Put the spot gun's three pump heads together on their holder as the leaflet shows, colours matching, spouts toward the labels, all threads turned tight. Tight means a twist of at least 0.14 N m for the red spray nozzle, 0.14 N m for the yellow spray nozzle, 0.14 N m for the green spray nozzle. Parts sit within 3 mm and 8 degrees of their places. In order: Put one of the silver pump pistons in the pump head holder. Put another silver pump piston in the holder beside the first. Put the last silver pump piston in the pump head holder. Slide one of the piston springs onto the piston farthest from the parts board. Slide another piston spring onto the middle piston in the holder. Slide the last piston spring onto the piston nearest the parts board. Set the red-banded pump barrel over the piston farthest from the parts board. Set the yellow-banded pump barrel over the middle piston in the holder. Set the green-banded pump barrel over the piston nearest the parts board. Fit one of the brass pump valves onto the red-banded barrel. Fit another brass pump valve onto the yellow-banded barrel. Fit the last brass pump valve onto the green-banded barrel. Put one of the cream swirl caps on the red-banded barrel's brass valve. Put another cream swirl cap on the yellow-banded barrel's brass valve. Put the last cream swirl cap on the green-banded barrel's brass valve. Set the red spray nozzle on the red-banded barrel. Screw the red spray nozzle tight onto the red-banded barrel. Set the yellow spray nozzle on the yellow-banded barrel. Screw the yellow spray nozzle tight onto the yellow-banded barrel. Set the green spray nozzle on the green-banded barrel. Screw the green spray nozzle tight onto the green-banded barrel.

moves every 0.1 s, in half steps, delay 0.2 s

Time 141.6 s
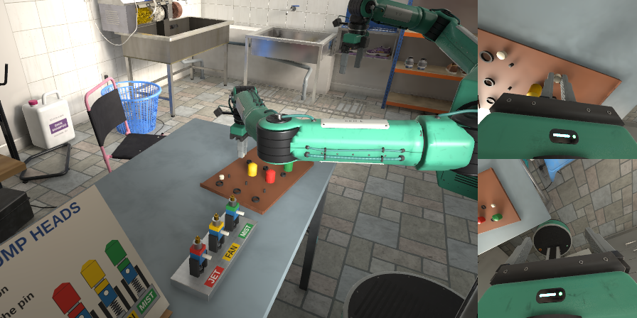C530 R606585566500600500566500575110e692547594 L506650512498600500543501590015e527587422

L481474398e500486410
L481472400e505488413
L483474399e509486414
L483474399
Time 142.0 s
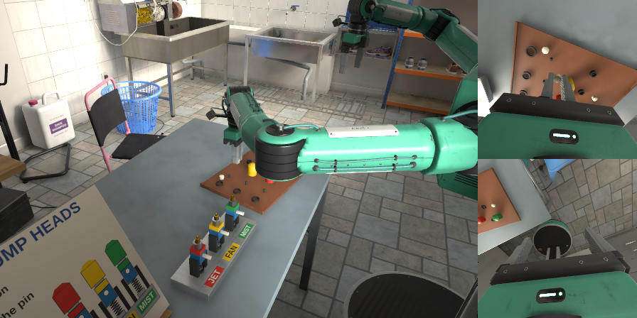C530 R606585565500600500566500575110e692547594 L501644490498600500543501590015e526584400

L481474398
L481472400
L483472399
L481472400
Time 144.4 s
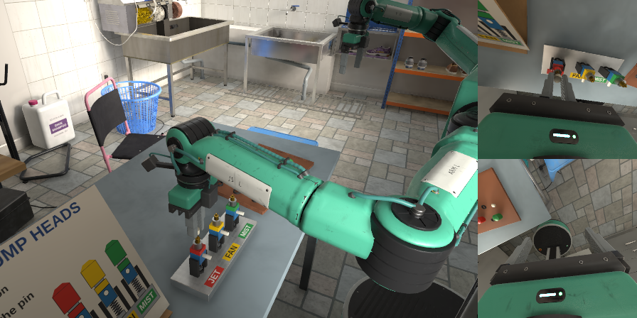C530 R606585565500600500566500575110e692548594 L482626386499600499543501590015e557578333

hold
L503496504
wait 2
L504498501
hold
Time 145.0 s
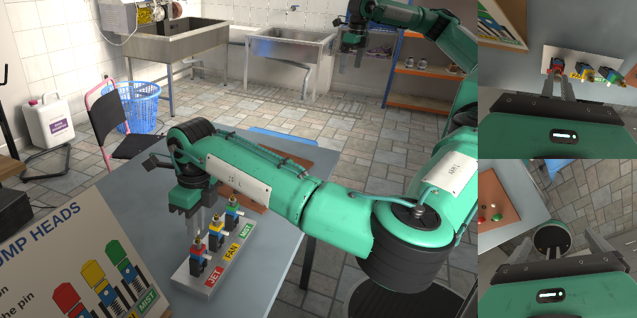C530 R606585565500600500566500575110e692548594 L482626386499600499543501590015e557578333

hold
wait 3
L504502497
L505508497
L505510497
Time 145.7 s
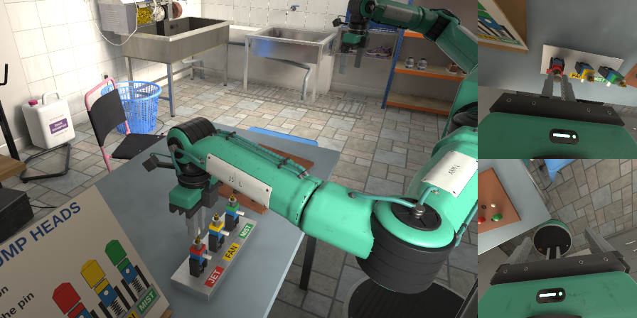C530 R606585565500600500566500575110e692548594 L482627386499600499543501590015e557578333

L504508499
L504508501
L502508502
L502504500
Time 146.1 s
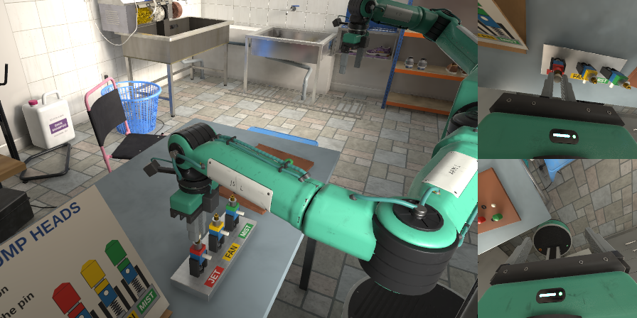C530 R606585565500600500566500575110e692548594 L483629386499600499543501590015e558578332

hold
hold
hold
L502500500500500500511
hold
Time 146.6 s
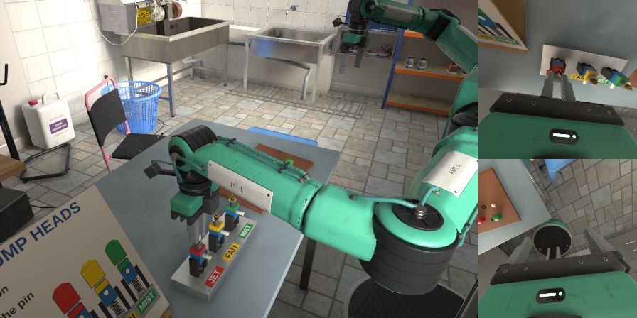C530 R606585565500600500566500575110e692548594 L483630386499600499543501590015e558578332

hold
L504496501
hold
hold
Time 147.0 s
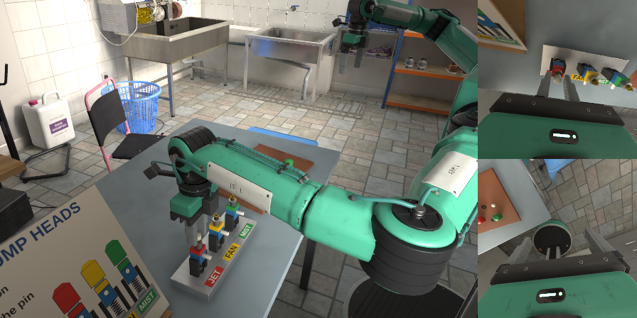C530 R606585565500600500566499575110e692548594 L482631386499600499543501590026e558578332

hold
L502482500
L503462504
L513446524
L522442547
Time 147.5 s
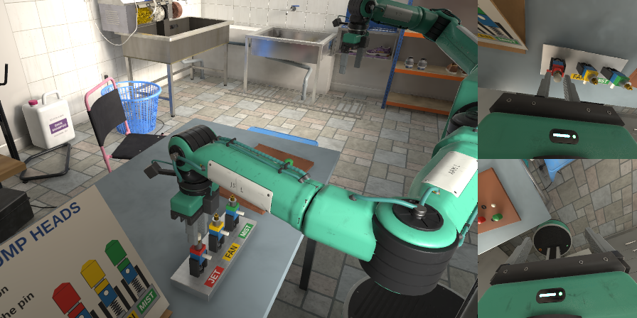C530 R606585565500600500566500575110e692548594 L483629386499600499543501590026e558578332

L533468569
L540500584500500500503
L541514592
L542516593500500498500
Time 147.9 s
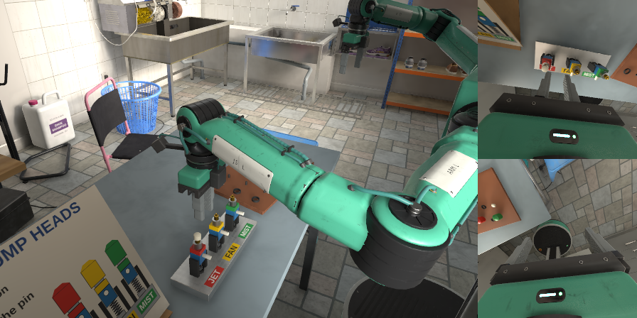C530 R606585565500600500566500575110e692548594 L487620395499600499543501590026e555577335

Re498502500 L544516593e463496540
L544516593500500500500
L542514593
L543518591
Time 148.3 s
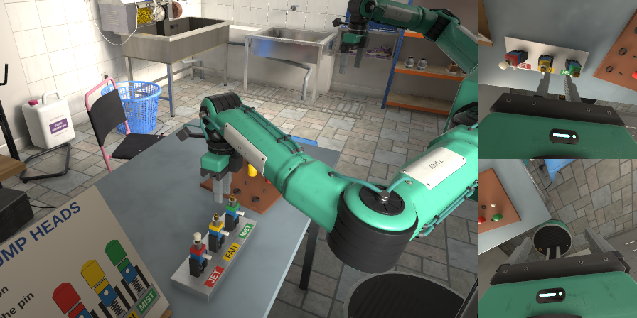C530 R606585565500600500566500575110e692548594 L495624416499600499543501590029e549578342

L541516592
L542516593
L541516592
L543516591e462502573
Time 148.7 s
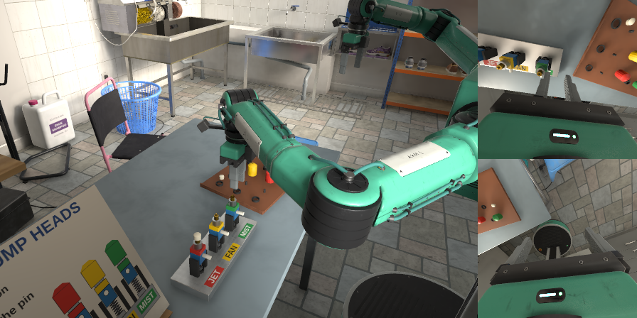C530 R606585565500600500566499575110e692548594 L504628437499600499543502590029e541578353

L543514591500500500500e465500577
L543514591
L543516591
L542516593
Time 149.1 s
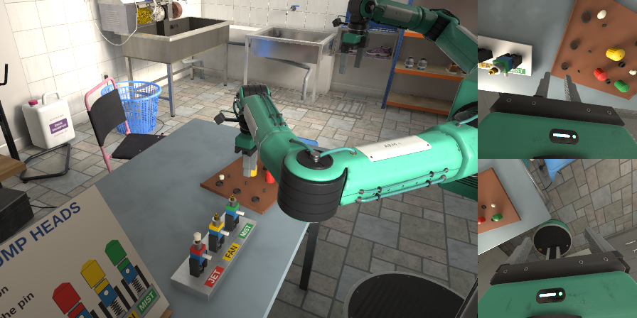C530 R606585565500600500566499575110e692548594 L512632458499600499543502590029e533579368

L541516592
L541516592e483506593
L541516590500500500500e487502597
L541516592
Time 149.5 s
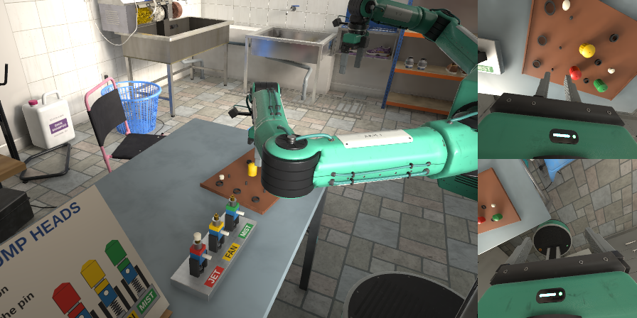C530 R606585565500600500566499575110e692548594 L521636479499600499543501590029e527581387

L541518592
L541518590
L537520582
L533524569
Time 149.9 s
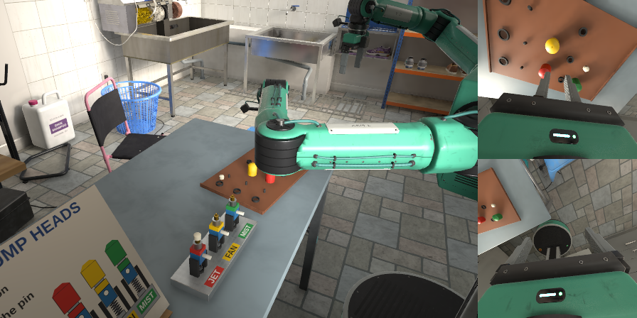C530 R606585565500600500566500575110e692548594 L530640499499600499543502590029e525583408

L521532545
L510538520e506514527
L503530505
L502518500
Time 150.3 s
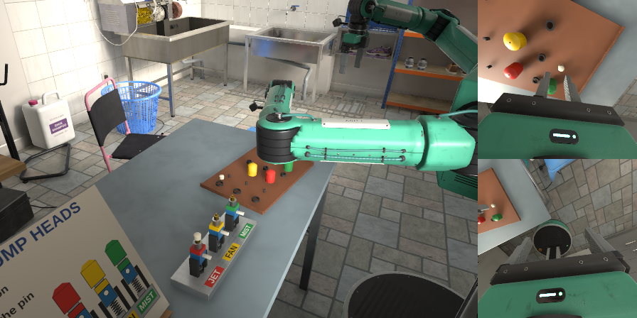C530 R606585566500600500566500575110e692548594 L536646515499600499543502590029e527587424

hold
L502502498
hold
hold
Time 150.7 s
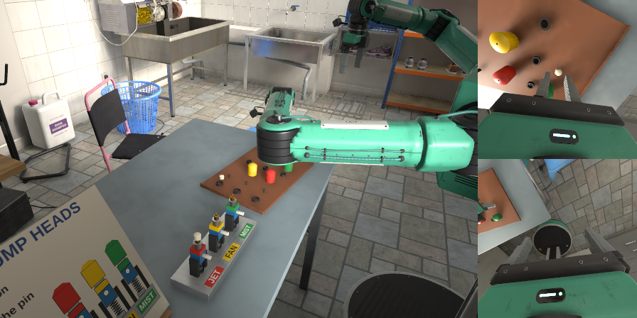C530 R606585565500600500566500575110e692548594 L537651516498600499543501590029e528588425

hold
hold
hold
L499498496
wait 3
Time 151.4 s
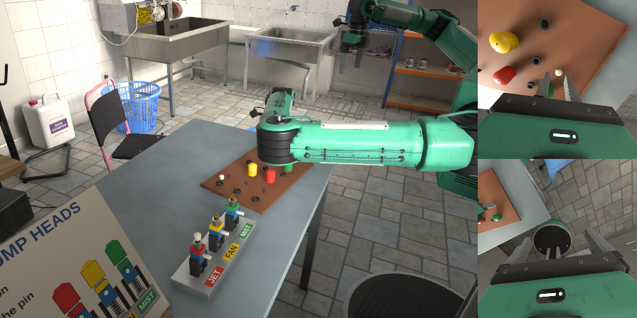C530 R606585565500600500566500575110e692548594 L536652515498600499543501590029e527589424

L502506500
L502516502
L502524502
L502526502
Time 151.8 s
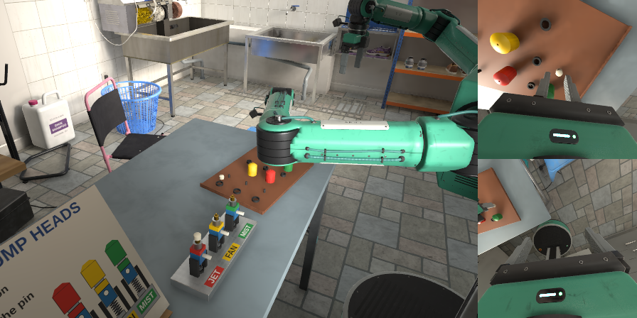C530 R606585565500600500566500575110e692548594 L536652515498600499543501590029e527589424

L502520500
L502512500
hold
hold
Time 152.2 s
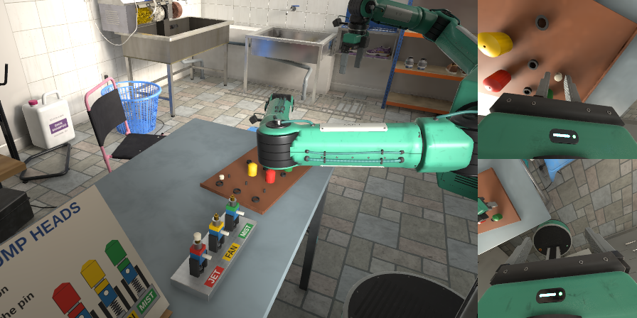C530 R606585565500600500566500575110e692548594 L537658516498600499543501590029e528592425

L502498498500500500483
hold
hold
L502498500
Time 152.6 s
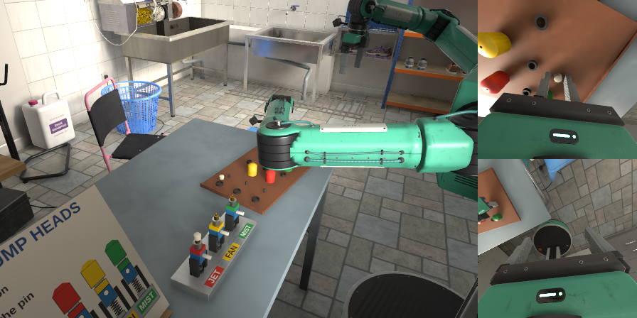C530 R606585565500600500566500575110e692548594 L537658516499600499543501590019e528592425

hold
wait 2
L500482498
L498466490
L489454466
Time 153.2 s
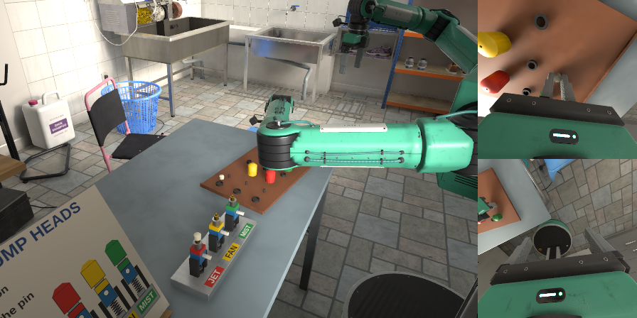C530 R606585565500600500566500575110e692548594 L537658516499600499543501590015e528592425

L477452437
L467458419e490476420
L463466410e493474416
L464472407
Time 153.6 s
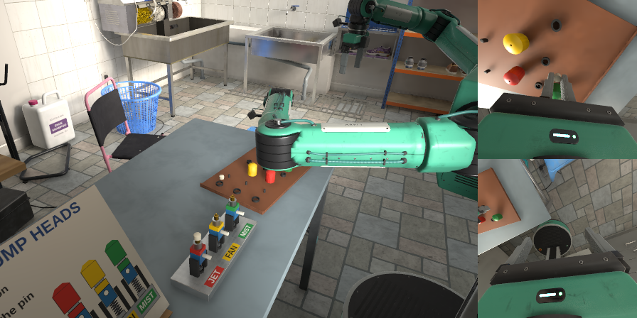C530 R606585566500600500566500575110e692548594 L534650509498600499543501590015e526588417

L464472407
L463470408
L463470408
L464472407e517486415
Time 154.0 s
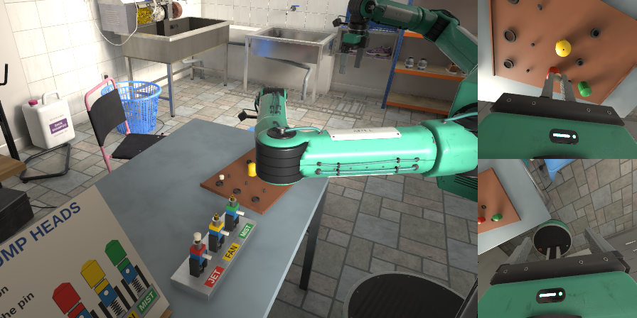C530 R606585565500600500566500575110e692548594 L526643489498600500543501590015e526584397

L465472409e520480418
L463472410
L465472409
L465470411500500500500
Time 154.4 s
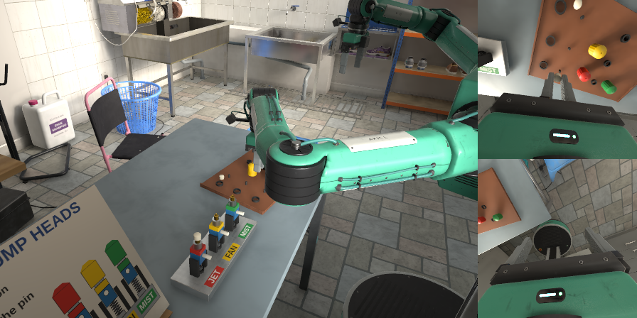C530 R606585565500600500566500575110e692548594 L517637468499600500543501590015e530580377

L465470409
L465470409
L463472410
L463472410
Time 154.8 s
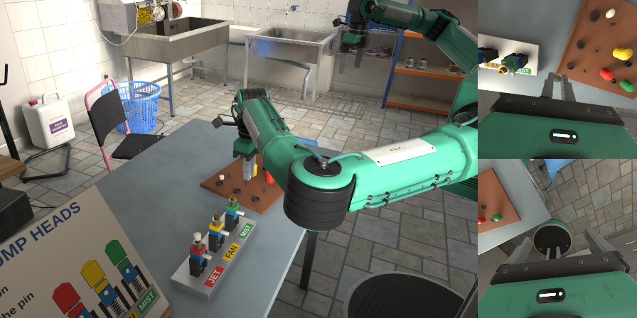C530 R606585565500600500566500575110e692548594 L509631448499600499543501590015e537579360

L465470409
L465470409
L465470409500500502500
L466476417
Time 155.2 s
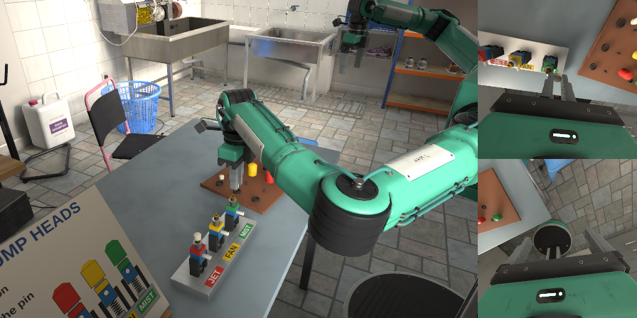C530 R606585565500600500566500575110e692548594 L501625427499600499543501590015e545578346

L470486426
L482508451
L493528475
L498528490
